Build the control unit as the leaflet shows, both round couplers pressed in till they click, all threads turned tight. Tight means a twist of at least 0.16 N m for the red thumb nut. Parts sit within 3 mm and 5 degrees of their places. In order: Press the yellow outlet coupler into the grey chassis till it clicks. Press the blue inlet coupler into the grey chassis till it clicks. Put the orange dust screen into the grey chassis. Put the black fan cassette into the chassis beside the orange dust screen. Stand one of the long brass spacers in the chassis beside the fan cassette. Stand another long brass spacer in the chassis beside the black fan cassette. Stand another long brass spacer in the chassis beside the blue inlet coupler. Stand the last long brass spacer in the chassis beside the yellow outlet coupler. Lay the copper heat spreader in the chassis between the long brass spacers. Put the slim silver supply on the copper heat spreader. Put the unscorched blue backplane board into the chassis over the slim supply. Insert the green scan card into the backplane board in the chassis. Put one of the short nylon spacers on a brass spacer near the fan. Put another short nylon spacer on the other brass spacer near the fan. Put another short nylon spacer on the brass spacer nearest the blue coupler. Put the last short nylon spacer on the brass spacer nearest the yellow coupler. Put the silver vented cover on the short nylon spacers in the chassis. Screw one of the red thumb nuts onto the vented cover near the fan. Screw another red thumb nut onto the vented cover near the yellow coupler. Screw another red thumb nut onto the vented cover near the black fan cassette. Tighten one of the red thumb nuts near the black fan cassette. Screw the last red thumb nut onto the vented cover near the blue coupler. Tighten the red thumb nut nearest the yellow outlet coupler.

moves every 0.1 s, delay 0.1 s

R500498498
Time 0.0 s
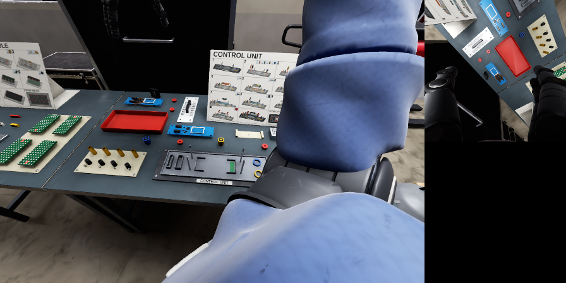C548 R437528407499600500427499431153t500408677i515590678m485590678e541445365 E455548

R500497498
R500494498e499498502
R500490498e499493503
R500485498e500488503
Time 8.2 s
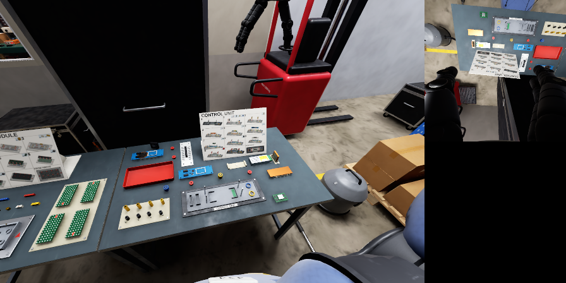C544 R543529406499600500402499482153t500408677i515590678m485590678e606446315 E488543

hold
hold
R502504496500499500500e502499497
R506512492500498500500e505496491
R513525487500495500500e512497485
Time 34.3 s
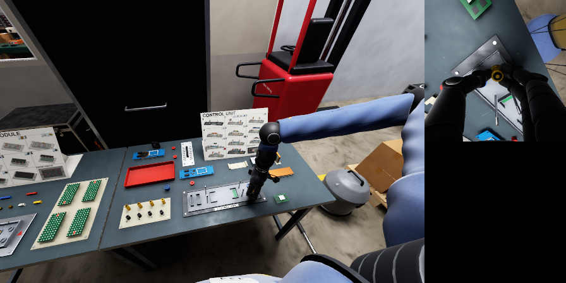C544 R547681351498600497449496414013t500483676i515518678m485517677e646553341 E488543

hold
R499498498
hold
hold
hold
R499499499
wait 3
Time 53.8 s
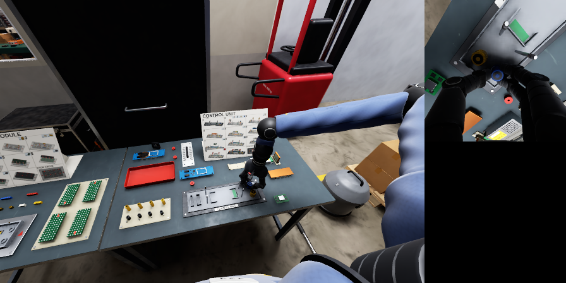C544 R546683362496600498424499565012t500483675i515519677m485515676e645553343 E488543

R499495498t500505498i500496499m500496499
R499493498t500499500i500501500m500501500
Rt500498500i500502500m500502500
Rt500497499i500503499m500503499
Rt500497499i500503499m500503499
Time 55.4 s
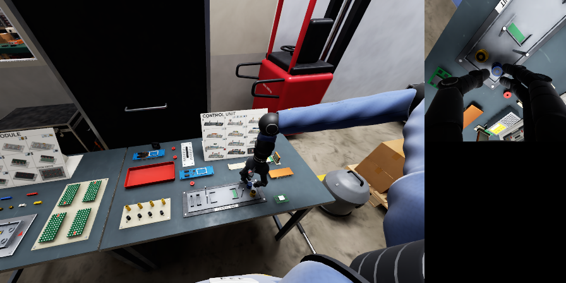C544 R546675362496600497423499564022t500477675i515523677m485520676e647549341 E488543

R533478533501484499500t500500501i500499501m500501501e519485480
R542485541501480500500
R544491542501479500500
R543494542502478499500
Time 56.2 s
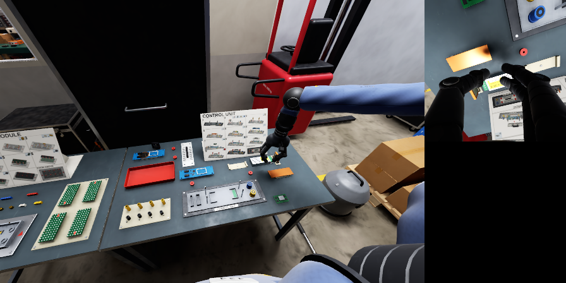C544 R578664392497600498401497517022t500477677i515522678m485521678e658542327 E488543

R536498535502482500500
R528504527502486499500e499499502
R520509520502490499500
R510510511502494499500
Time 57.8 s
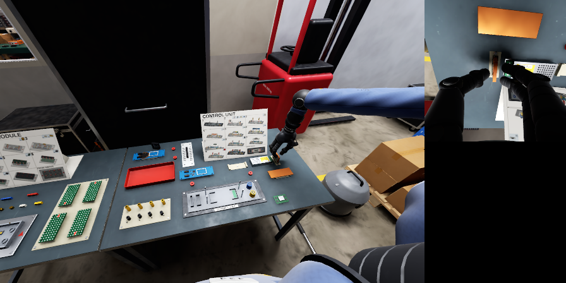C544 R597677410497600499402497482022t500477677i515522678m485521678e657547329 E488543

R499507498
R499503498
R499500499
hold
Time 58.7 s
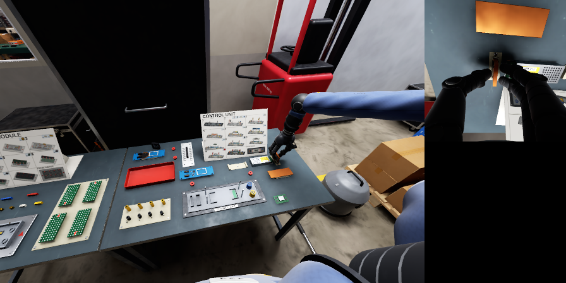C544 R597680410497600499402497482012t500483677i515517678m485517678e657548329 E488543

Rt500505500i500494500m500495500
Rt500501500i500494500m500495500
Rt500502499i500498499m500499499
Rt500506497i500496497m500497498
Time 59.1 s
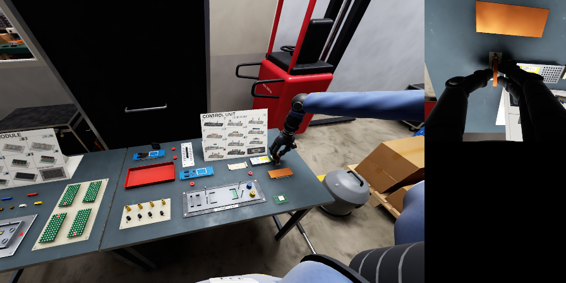C544 R597680410497600500402497482005t500485677i515512679m485513679e657548329 E488543

Rt500510496i500495497m500496498
Rt500508496
Rt500508497i500494498m500495498
hold
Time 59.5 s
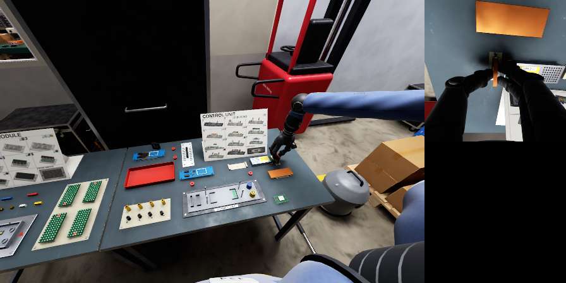C544 R597680410497600499402497482004t500486676i515512678m485513678e657548329 E488543

hold
R499492499e499495501
R499486498
R499481498
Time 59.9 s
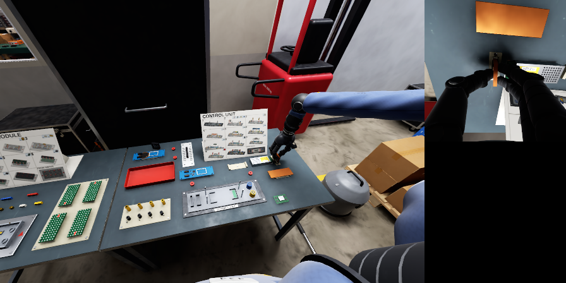C544 R597678410497600500402497482004t500487676i515512678m485513678e657546329 E488543

R497478497
R485473491
R471470484
R457477476e495492506
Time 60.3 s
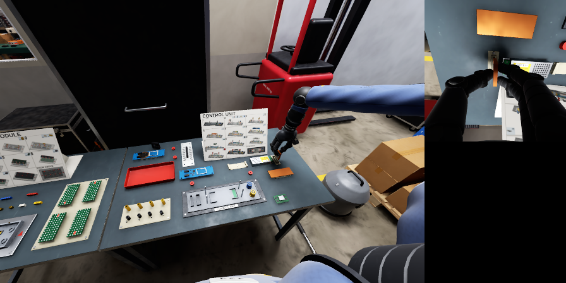C544 R595670409496600500402496482004t500487676i515512678m485513678e658543327 E488543

R447485471e490494512
R443490468e485496517
R443492468499501500500e483497519
R443492468e482497520
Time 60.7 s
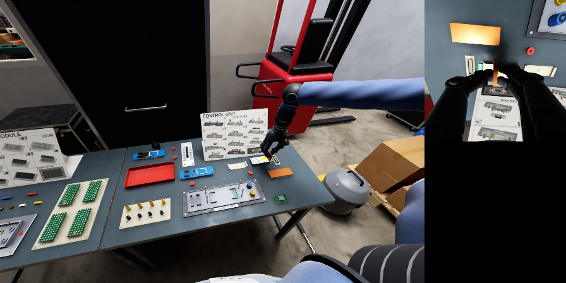C544 R575663399497600500402497482004t500487676i515512678m485513678e654540332 E488543

R443492468e479497522
R443492469e474497525
R443492469500501500500e471497527
R443492469e468497528
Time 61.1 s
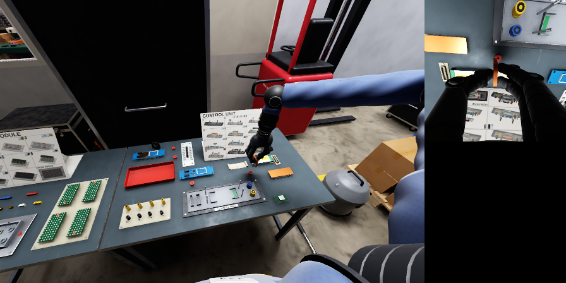C544 R551659386497600500402497483004t500487676i515512678m485513678e645538342 E488543

R443492468e465497528
R444492469e461497528
R443492468499501501500e458497528
R442492468e455497528
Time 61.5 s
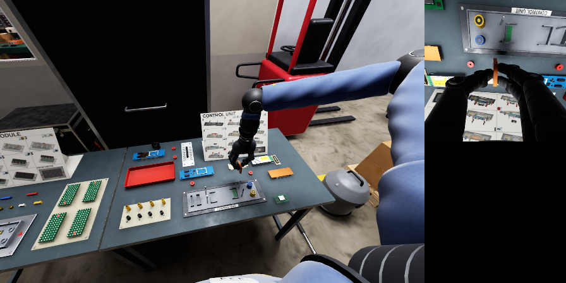C544 R527657374498600501401498484004t500487676i515512678m485513678e629536355 E488543

R443492468e451498527
R443492469e447497526
R444492469e444498524
R444492469500501500500e442498522
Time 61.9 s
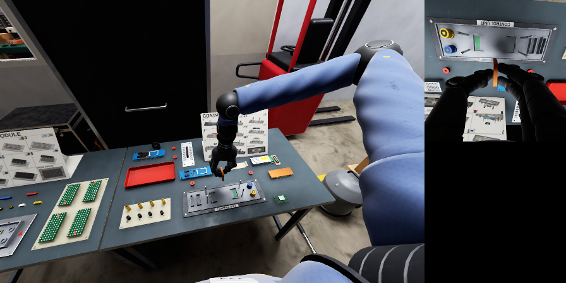C544 R503654361497600500401497485004t500487676i515512678m485513678e607533368 E488543

R444493468e441499520
R444498469e439502517
R449504472e442503513
R461520477e447500508
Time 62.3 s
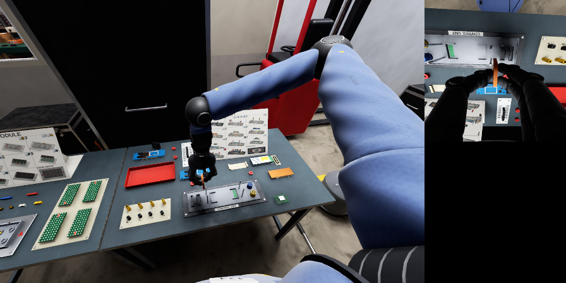C544 R480652349497600500401497486004t500487676i515512678m485513678e580532378 E488543

R474533484e462508506
R487537492500501501500e481520504
R496532497e496525503
R500523500
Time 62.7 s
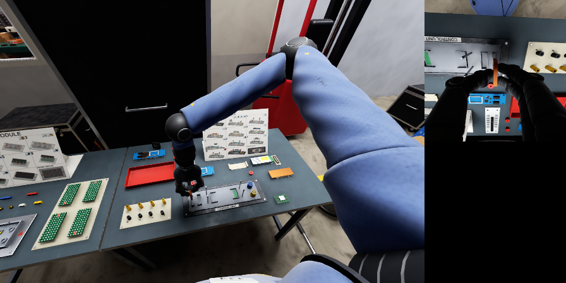C544 R468664343498600500401498486004t500487676i515512678m485513678e561535381 E488543

R500513500
R500506499
hold
hold
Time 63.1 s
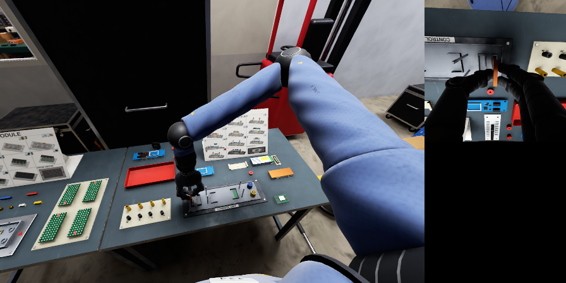C544 R468671343497600500401497487004t500487676i515512678m485513678e560541382 E488543

hold
hold
hold
R500500498
hold
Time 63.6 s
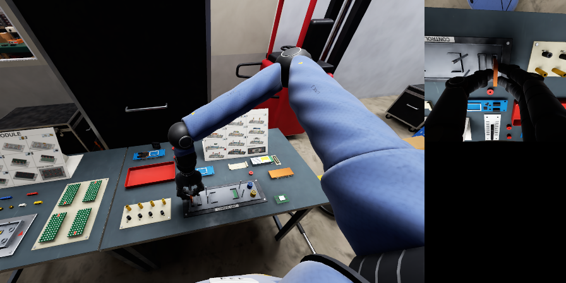C544 R468671343497600500401497487004t500487676i515512678m485513678e561541382 E488543

hold
hold
R500502498500499501500
R500506497
R500507497499499501500
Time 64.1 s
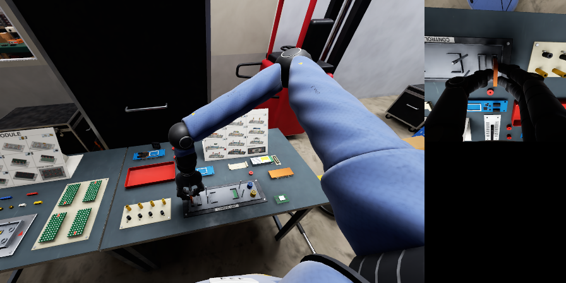C544 R468672343496600500401496486004t500487676i515512678m485513678e562543382 E488543

R499506498
R499507499
R499509499
R499508499
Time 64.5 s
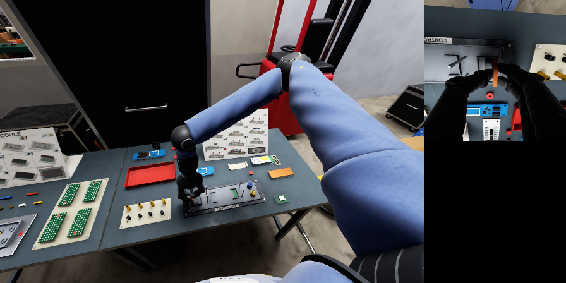C544 R468675342495600499401495485004t500487676i515512678m485513678e562545382 E488543

R499505498
R499502498
hold
hold
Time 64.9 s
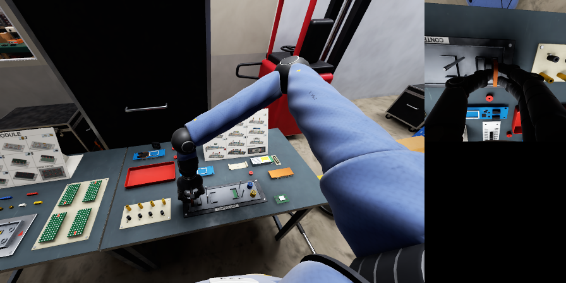C544 R468677342495600499401495485004t500487676i515512678m485513678e562547382 E488543

R499499499
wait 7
Rt500505498i500495498m500496499
R500500499t500501500i500499500m500499500
R500501498t500499500i500501500m500501500
Rt500498500i500502500m500502500
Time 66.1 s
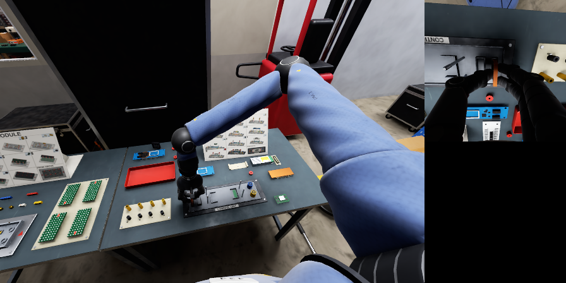C544 R468677342495600499401495485005t500486677i515513678m485513678e562547382 E488543

Rt500497500i500504500m500504500
Rt500496500i500504500m500504500
Ri500504500
hold
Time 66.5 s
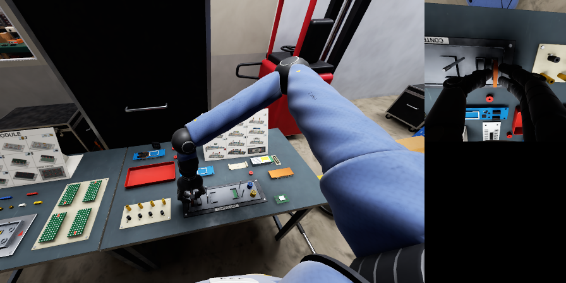C544 R468678342495600499401495485014t500482677i515517678m485518678e562548382 E488543

Rt500499500
Rt500499500
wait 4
R499492499
R499484499
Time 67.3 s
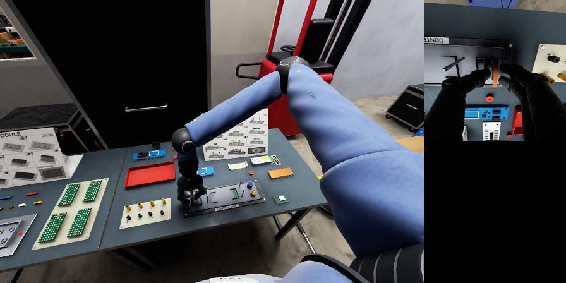C544 R468677342495600499401495485016t500480677i515519678m485518678e562547382 E488543

R497475501
R494469505t500496500i500504500m500504500
R484471520500502499500t500488500i500512500m500512500e497477499
R473478535500503499500t500480500i500520500m500520500e488481499
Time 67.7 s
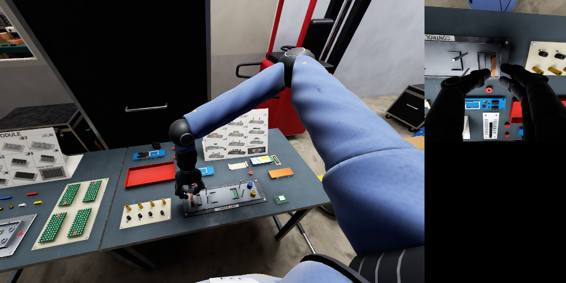C544 R467667344495600499401495485020t500478677i515521678m485520678e563541382 E488543

R465487546500504499500t500482500i500518500m500518500e483490500
R463495548500504499500m500512500e480499501
R462498550501504499500e474502501
R463499550501504500500e472501500
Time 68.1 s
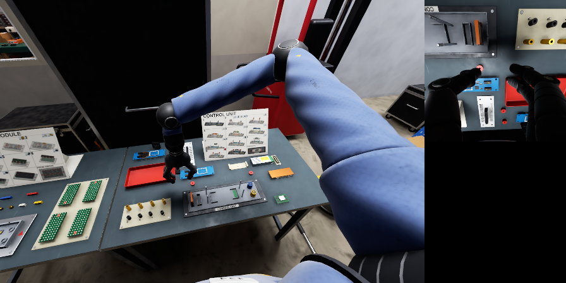C544 R453663364497600499400497491059t500458677i515540679m485540678e556536382 E488543

R463499549501504500500
R463498550502505500500
R462498550502505500500
R462499549501504500500e461505497
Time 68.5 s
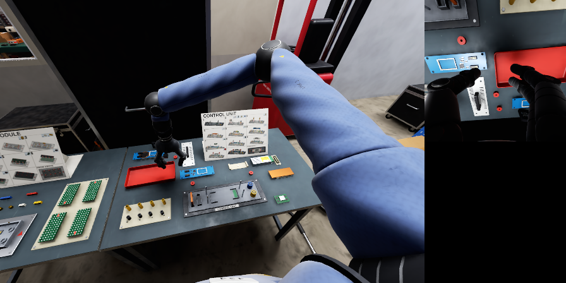C544 R439663386498600499400498498061t500458677i515541679m485541678e543536382 E488543

R463499549501504500500e457502495
R463498549502504500500
R462498550502504500500
R463499549502504499500
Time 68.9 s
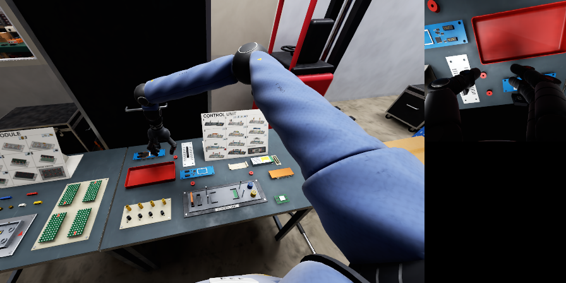C544 R424663407498600499400499503061t500458677i515541679m485541678e526537380 E488543

R464499548502504499500
R464499547502504500500e439514481
R468501543502504500500e438517478
R472503537502503499500e433517473
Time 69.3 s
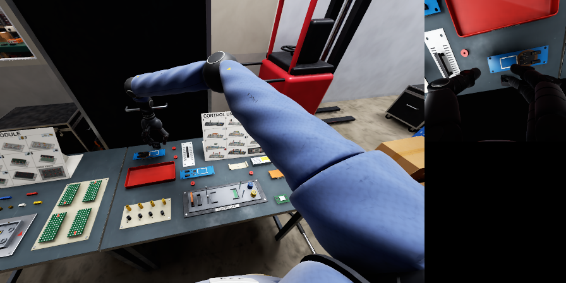C544 R410663428500600499400500509061t500458677i515541679m485541678e503542375 E488543

R477506531502503499500e435522469
R481510524e441532466
R487511516502501500500e454534472
R493509507e472526481
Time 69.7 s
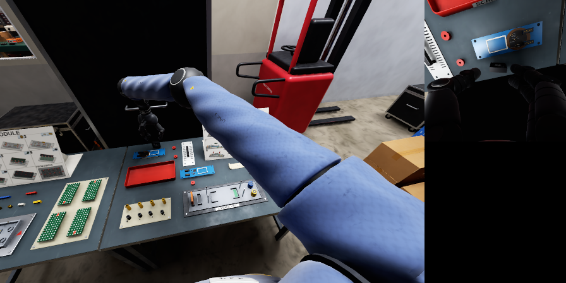C544 R402666441500600498401501512061t500458677i515541679m485541678e478550364 E488543

R499508500e487518490
Re493510495
R502499498
hold
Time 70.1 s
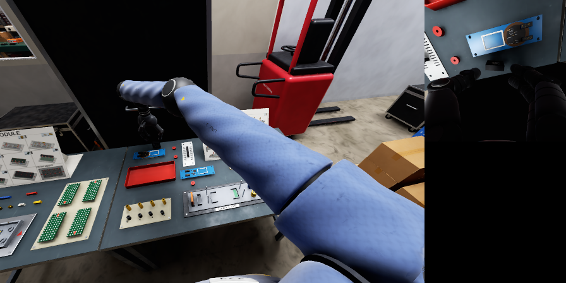C544 R400668442500600500401500513061t500458677i515541679m485541678e472555360 E488543

hold
hold
hold
R504499496
R505499496
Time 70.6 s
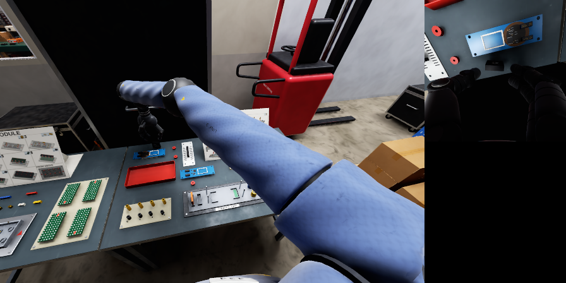C544 R400668442500600500401500513061t500458677i515541679m485541678e472555360 E488543

hold
hold
hold
R502504498
R502510498500499500500
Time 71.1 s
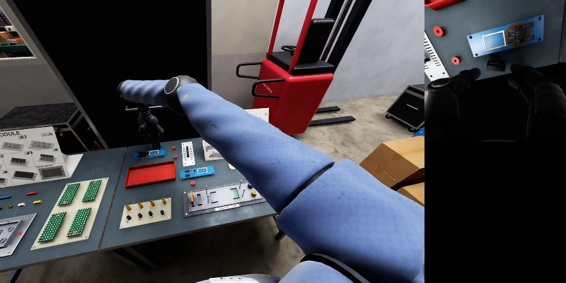C544 R401668442500600500401500513061t500458677i515541679m485541678e473554361 E488543

R502515498
R502516498
R502516497
R502514497
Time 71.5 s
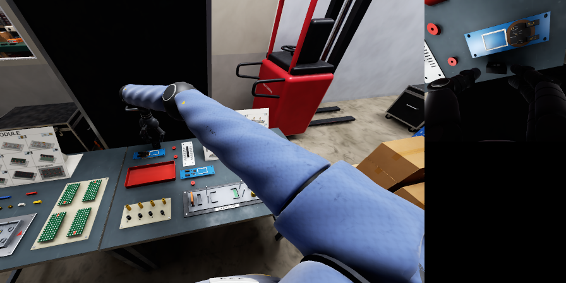C544 R401674442500600500401500512061t500458677i515541679m485541678e471559359 E488543

R502511498501500500500
R502508497
R502503497
R502500497
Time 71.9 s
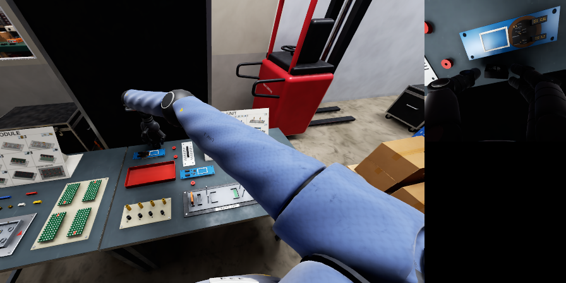C544 R401679442501600500401501512061t500458677i515541679m485541678e470564358 E488543

hold
Rt500505500i500494500m500495500
hold
Rt500505500i500494500m500495500
Rt500506500i500494500m500495500
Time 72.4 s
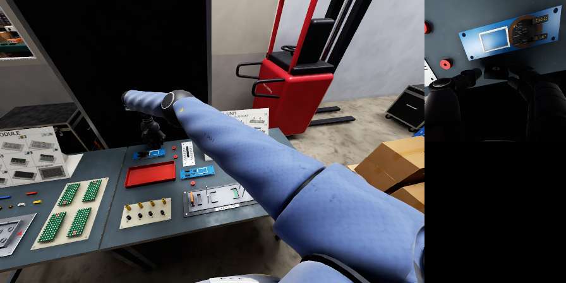C544 R401680442500600500401500512053t500462677i515536679m485537678e470564358 E488543

Rt500506500i500494500m500495500
Rt500506500i500494500m500495500
Rt500501500i500498500m500499500
Rt500504499i500498499m500498499
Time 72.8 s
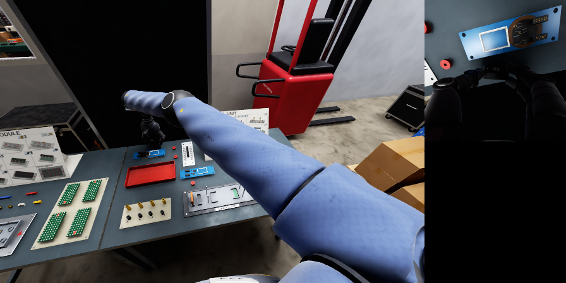C544 R401680442500600500401500512043t500466677i515531679m485533678e470564358 E488543

Rt500506498i500496499m500496499
hold
Ri500496499m500495499
Rt500505499m500494499
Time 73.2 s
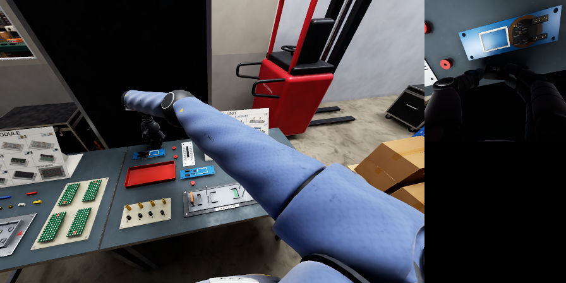C544 R401680442500600500401500512041t500468676i515529678m485533678e470564358 E488543

hold
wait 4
R502498496
hold
hold
